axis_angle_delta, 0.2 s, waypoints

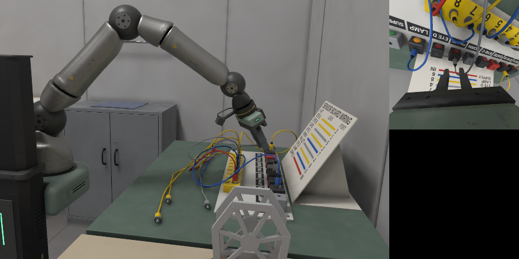R 187 -661 146, 21 -46 -86, 90 43 -1, 24. Base. Camera -896 -620 413, 97 16 -21, 17 -98 3

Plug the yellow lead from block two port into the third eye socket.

position: -1.4 1.3 4.8; rotation: 0.48 0.29 0.83 9.7
